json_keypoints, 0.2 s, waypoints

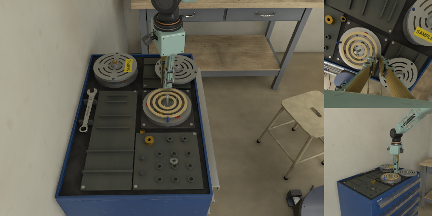R 961 -300 61, 0 0 -100, 27 -96 0, 14. Camera 991 469 763, -1 -67 -74, -100 1 0
{"arm": {"points": [961.4, -300.3, 180.8, 956.7, -284.2, 60.8, 965.7, -316.7, 60.8]}}

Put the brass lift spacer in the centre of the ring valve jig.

{"arm": {"points": [963.4, -291.9, 210.5, 958.9, -275.8, 90.5, 967.9, -308.3, 90.5]}}
